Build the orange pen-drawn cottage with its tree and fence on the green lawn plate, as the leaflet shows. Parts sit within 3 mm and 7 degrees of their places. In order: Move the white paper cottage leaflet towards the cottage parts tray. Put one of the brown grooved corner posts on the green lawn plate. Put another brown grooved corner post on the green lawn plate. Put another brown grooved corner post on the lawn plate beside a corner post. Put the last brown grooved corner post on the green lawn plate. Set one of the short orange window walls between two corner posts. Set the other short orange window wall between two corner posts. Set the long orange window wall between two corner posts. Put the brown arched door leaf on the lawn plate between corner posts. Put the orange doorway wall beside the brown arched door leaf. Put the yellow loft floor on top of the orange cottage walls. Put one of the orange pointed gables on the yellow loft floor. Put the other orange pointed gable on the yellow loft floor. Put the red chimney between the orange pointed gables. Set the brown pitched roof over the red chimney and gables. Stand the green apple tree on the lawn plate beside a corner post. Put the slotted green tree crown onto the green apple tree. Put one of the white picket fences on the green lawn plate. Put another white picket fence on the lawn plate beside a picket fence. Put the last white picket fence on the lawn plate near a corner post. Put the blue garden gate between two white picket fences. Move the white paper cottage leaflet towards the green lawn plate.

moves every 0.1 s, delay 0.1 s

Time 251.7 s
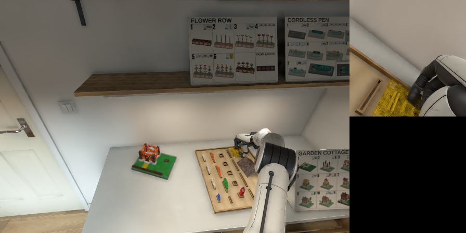C533 R614708452500600504488496599017t525540654i525593656m509562606r486557594l470556585e579600335

R499499500498500500500
Rt499500500
R499500499498500499500
R499499499500500500500i499500501
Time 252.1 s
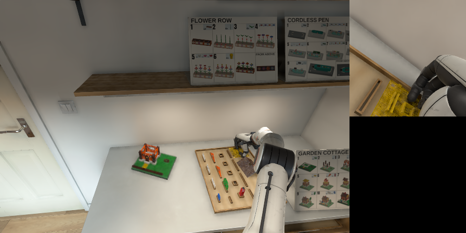C533 R614708452500600502488498599017t524540655i525593656m509562606r486557594l470556585e579601336

Ri499500501
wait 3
Ri499501500
R499499499499500499500i500499500
Rt500503499i500497499m500500499r500500499l500500499
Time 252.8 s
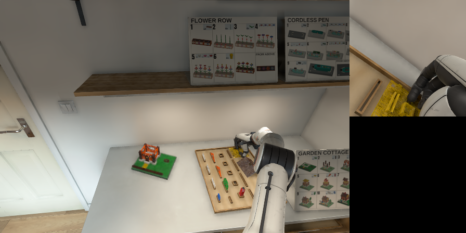C533 R614708452499600502488498599017t524540655i524593656m509562606r486557594l470556585e579601336

Rt501506498i501495498m500500495r500500496l501500496
Rt501508498i501493497r500500496l501501496
Ri501494498m500500495r500500496l501501496
Rt500503500i500497500m500500496r500500496l501501496
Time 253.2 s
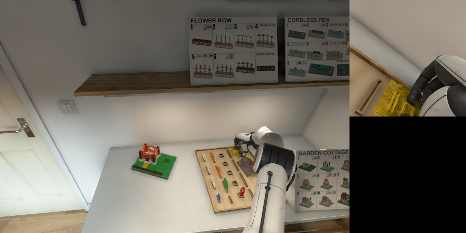C533 R613708452500600501488499599009t525545653i525587654m509562601r486557590l470556581e579601336

R500499500t500497502i499504503m500500503r500500503l500500503
Ri499505503m500500503r500500503l500499502
R499500499i499505502m500500503
R499501499t500498500i500501500m500500503r500500503l500500502
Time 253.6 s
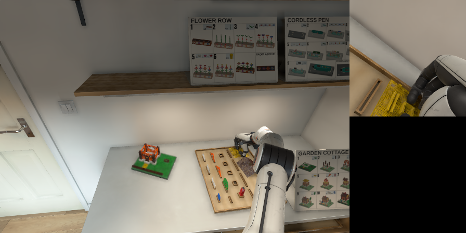C533 R614708452500600502488499599011t525543655i525590657m509562601r486557591l470556582e579601336

Rt500499500
R499500499t500501500m500500503l500500502
Rt500501500i500501500
Rt500506499i501496500
hold
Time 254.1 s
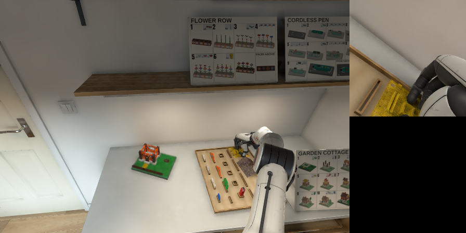C533 R614708452500600502488498599012t525543655i525590656m509561605r486557594l469556584e579601336

Rt500500499
Rt500499500i500495500
Ri500495500
Ri500495500
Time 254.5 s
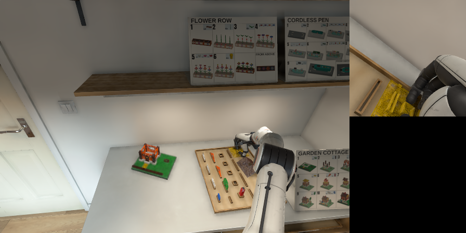C533 R614708453500600502488498599010t524543655i525586657m509561605r486557594l469556584e579601336

Rt500502499i500499499
Rt501506498i501497498m500500498r500501498l501500499
Rt501509497i501495497m500499495r500500496l501501496
Ri501494497r500500496
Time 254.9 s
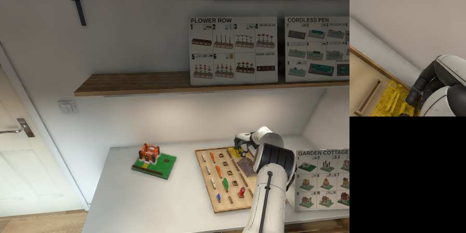C533 R614708453500600502488498599008t524544655i526584656m509562604r486557593l470556583e579601336

Rt501508497i501493497m500500495r500500496l501501496
Rm500500495r499500496l501501497
Rr499500496l500501497
Rm500500496r500501496l500500497
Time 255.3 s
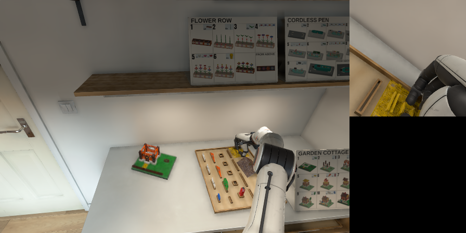C533 R614708453500600502488498599007t525545655i525584656m509561597r486557587l470557578e579601336

Rm500500496r500501496l500501497
hold
Rm500501497r500501496l500501497
hold
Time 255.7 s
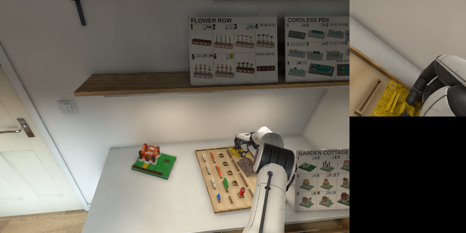C533 R614708452500600502488498599007t525545655i525584656m509561593r486558583l470559575e579601336

Rm500502498r500502498l500501498
hold
R499498499m500502498r499502499
R499497499
R499496499
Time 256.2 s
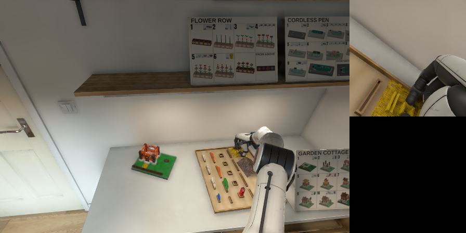C533 R613708452500600502488498599008t525545654i525584656m509564589r486560580l469560573e579601336

R500495499
R500495499
R500496499
R499497499
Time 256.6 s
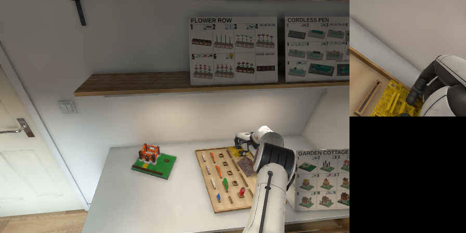C533 R614707452500600501488499599008t525545654i525584656m509564589r486560580l469560572e579600336

hold
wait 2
R499494499
R499489499
R495482499500501500500
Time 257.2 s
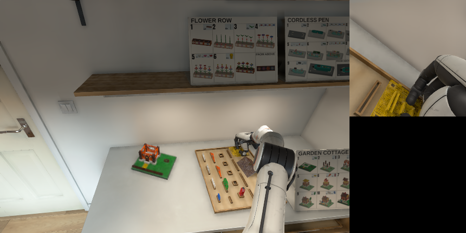C533 R613706452500600501488499599008t525545654i525584656m509564589r486560580l469560572e578600335

R489477498
R478475497499502500500
R467478496499503500500
R456484496500503500500
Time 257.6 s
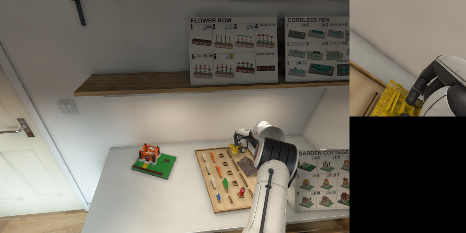C533 R609697452500600501490499599008t525545654i525584656m509564589r486560580l469560572e575592334

R450489495500503500500
R449492494499503500500
R448493494499503500500
R448494495499504500500
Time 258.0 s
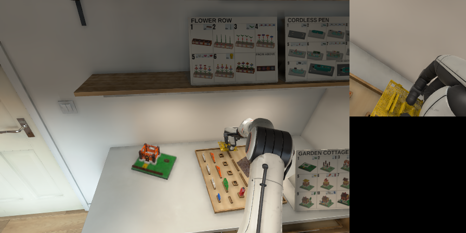C533 R588692450500600502495498600008t525545654i525584656m509564589r486560580l469560572e564579331

R448494495499504500500
R448493494499504499500
R449493494499504500500
R448494495499504500500
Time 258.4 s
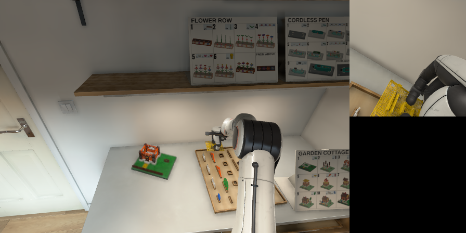C533 R566690448501600501502499600008t525545654i525584656m509564589r486560580l469560572e553571328

R448494495499505500500
R448493495500505500500
R448493495500505500500
R448494494499505500500
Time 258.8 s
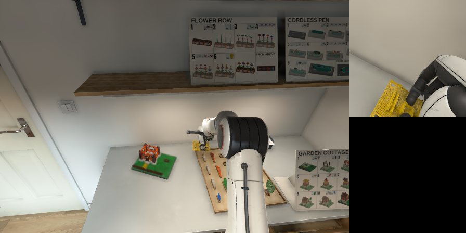C533 R540687446501600501510499600008t525545654i525584656m509564589r486560580l469560572e539566325

R449494494499505500500
R450494495499505500500
R449493495500504500500
R449493495500504500500
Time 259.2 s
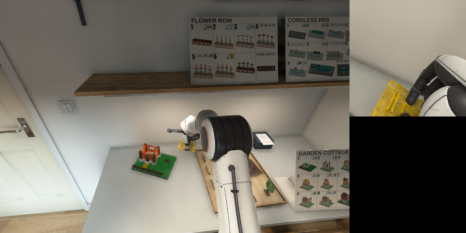C533 R521685444501600500517500599008t525545654i525584656m509564589r486560580l469560572e531566323

R448494494499504500500
R449495494499504500500
R449494494500504501500
R450493494500504501500
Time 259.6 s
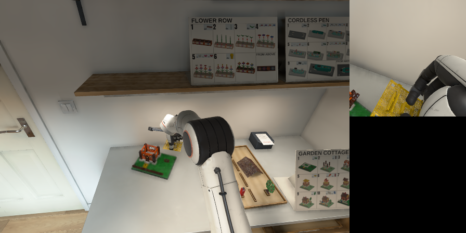C533 R495682441501600499524501597008t525545654i525584656m509564589r486560580l469560572e519568322

R450493495500503500500
R452495495499503500500
R455497495499503500500
R464502495
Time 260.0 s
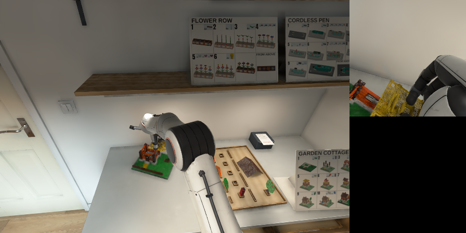C533 R476680440501600499529501596008t525545654i525584656m509564589r486560580l469560572e511571323

R474506496500501500500
R486507498t499508497r500501499
R495507499
R500504499
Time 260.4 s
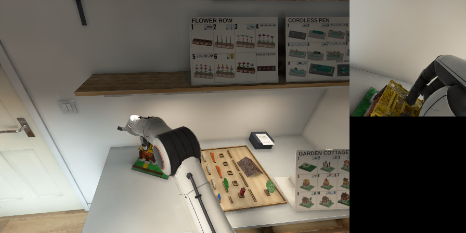C533 R463683438502600498531501595008t524545654i525584656m509564589r486561580l469560572e504576324

R501500499501500501500
hold
hold
hold
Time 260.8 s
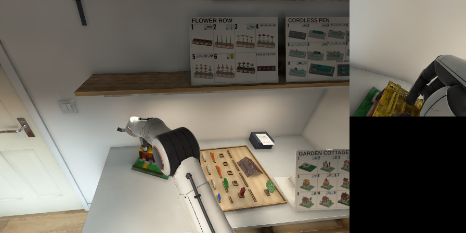C533 R463684439501600499531501595008t523545654i525585656m509564589r486561579l469560572e504576324

hold
R502499499
R503499499
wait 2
Rt502508497
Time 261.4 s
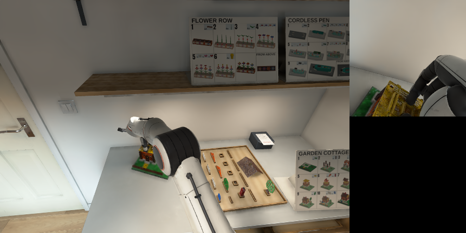C533 R463684438501600499531501595008t523545654i525585656m509564589r486561579l469560572e504576324

hold
R501499499500501500500
R501499499502502500500
R500500499503502500500
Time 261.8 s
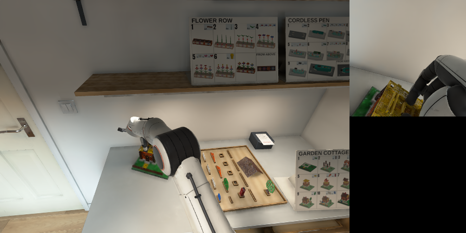C533 R463684439501600499532500595008t524545654i525585656m509564589r486561579l469560572e504576324

R500500498503502500500
R500499499503503499500
R501499499503503499500
R501500499503502500500
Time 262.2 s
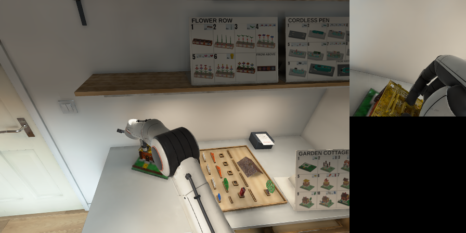C533 R463684439502600504536496593008t524545654i525585656m509564589r486561579l469560572e503576323

R501501499
R501501499
hold
R501500499
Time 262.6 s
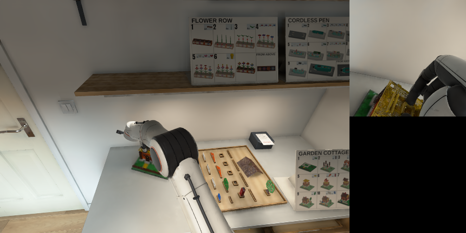C533 R463685439502600506537494593008t524545654i525585656m509564589r486561579l469560572e503576323

R501501499
R501502499
hold
R501501499
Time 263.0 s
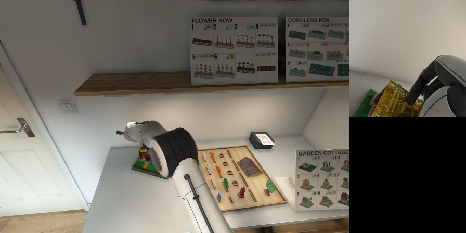C533 R463686439502600506537494593008t524545654i525585656m509564589r486561579l469560572e503577323

R501502499
R501503499
R501503499
R502503499
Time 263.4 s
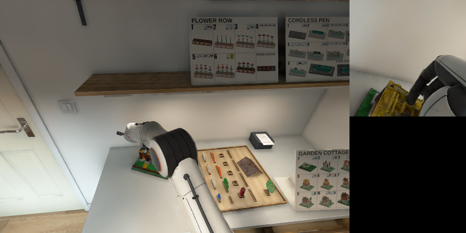C533 R463687439502600506537494593008t524545654i525585656m509564589r486561579l469560572e502577324

R501499499
hold
hold
hold
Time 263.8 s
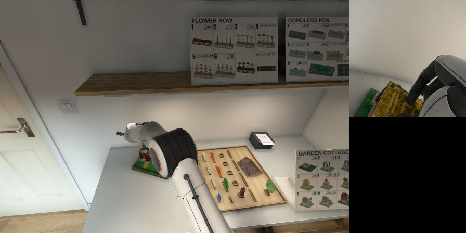C533 R463687439502600506537494593008t524545654i525585656m509564589r486561579l469560572e502577324

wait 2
Rt501506498i501494498
Rt501503499i501497499
Rt500499500i500501500
hold
Rt500498500i499502500
Rt500498500i499502500
Rt500495501i499505500m500500501r500500501l500500501
Rt500495500i499507499m500499507r500499502l500500504
Ri499505500m500499508r500497509l501497507
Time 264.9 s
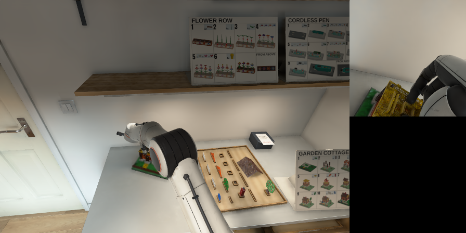C533 R463687439502600506537494593015t524541655i525590657m509564590r486561580l469560573e502577324

Ri500502500m500500508r500498506l501496508
Rt501500500m500500508r500496506
R502495499t501501500m500499507r500498505l500500502
R502491499m499498506l501500503
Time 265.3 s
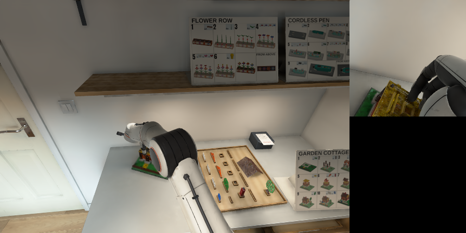C533 R463687439502600506537494593018t524538654i524593657m509563602r486556589l469556581e503577323

R501484500t500501500r500500503
R501478499r500501502
R501473499r500501502l500500501
R501474499
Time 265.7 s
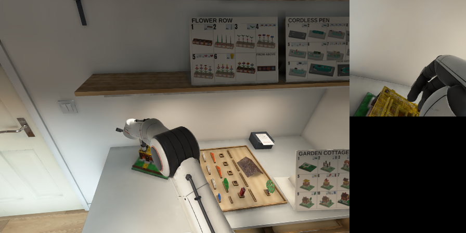C533 R463680439502600506537494593017t524539654i525593657m508561605r486556593l470556584e503575322

R501480499
R501487499
R501494499
hold
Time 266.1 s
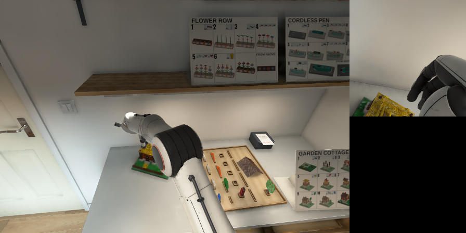C533 R463673439502600506537494593017t524539654i525593657m508561605r486557594l469556584e505572320

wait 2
Rt500500501i500501501
Rt500495507i499510511m500502508
Rt500478520i500528521m498513541
Rt499458521i505543518m498551566
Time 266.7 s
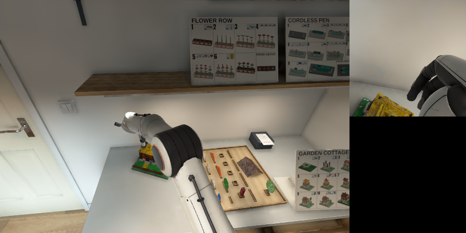C533 R463673439502600506537494593032t524532664i523607670m508563621r486557594l469556584e505572320

Rt500457513i506541507m500582558
Rt497468501i508523500m502561529
Ri506509498m503533503
Rm501514499
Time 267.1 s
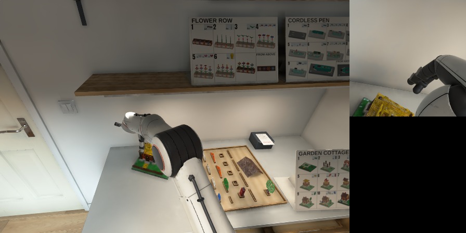C533 R463673439502600506537494593133t523488676i531647678m508637679r486557594l469556584e505572320

hold
hold
Rt500502501i500498501m500499500
R503499499t500512502i500490502m500493500
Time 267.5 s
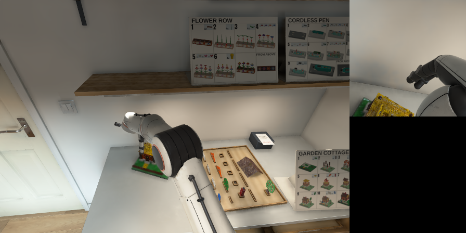C533 R463673439502600506537494593136t521485675i534649677m509649678r486557594l469556584e505572320

R505499499500501500500t500517501i500485501m500488500
R508499499m500488500
R511499499500502500500t500509499i500491499m500488500
R515499500500503500500t500510500i500490500m500488500
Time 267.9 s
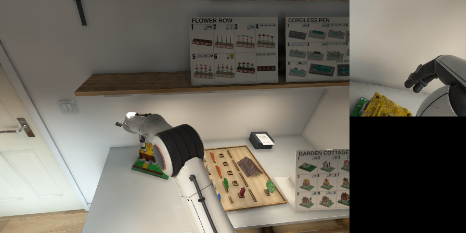C533 R466673439502600506538494592112t521501676i534634678m509636678r486557594l469556584e505571320

R518499500500504500500t500514500i500488500m500488500
R522500499500505500500t500514500i500488500m500488500
R525501498500506500500t500511500i500488500m500488500
R529501499500507500500t500510500i500488500m500488500
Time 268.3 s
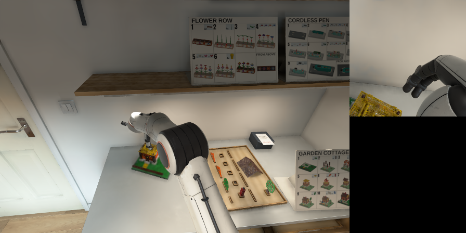C533 R474673439502600506544494590081t521517676i534619678m509620678r486557594l469556584e508570320

R531500500500508500500t500509500i500488500m500488500
R533501500500510499500t500509500i500488500m500488500
R533501499500510499500t500509500i500488500m500488500
R533502499500510499500t500509500i500488500m500488500
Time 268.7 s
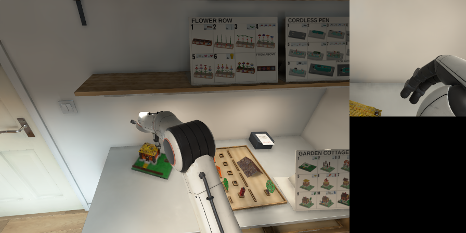C533 R489674439503600505557494582051t521530676i534601678m509602678r486557594l469556584e512568320

R533501499500511500500t500509500i500488500m500488500
R533501499500511500500t500509500i500488500m500488500
R533500499500511499500t500510500i500494500m500495500
R532501499500511499500t500510500i500495500m500494500
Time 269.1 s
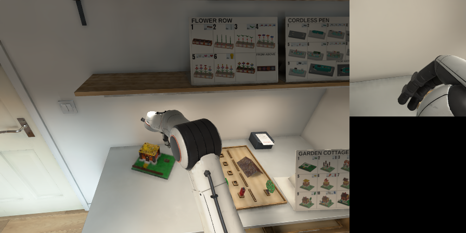C533 R503675439504600505570494571025t521541677i534587678m508588678r486557594l469556584e516568322

R532501500500511499500t500501499i500497499m500497499
R531501500500511499500t501509497i499492498m500491497r500501497l501500498
R531501499500511500500t500503500i500499500m500499500r499500500l501500500
R531501499500511500500t500507499i499498499m500498499r500500499l501500499
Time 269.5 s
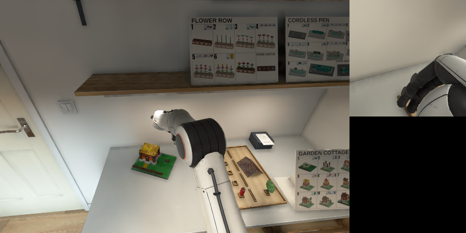C533 R517676439505600504581494559010t522550675i533581677m509582676r486557592l470556583e519569324

R532501499500512499500t501514496i499494498m500494498r500500497l500500497
R532501499499511499500t500499501i500502501m500501501r500500501l500500501
R532501500500511500500t500501500i500500501m500499500r500500501l500500501
R532501500500511500500t499491503i501506502m500505502r500500503l500500502
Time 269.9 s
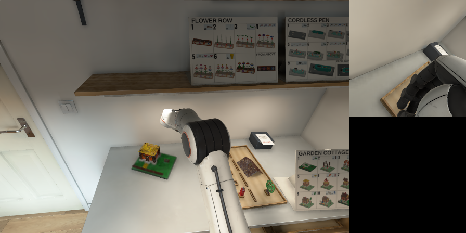C533 R530676439505600503590494544007t522553675i533581678m509581677r486557593l470556584e523571327

R533501499500511499500l500500501
R532500499500510499500
R533501499500510499500
R532502499500509500500l501500500
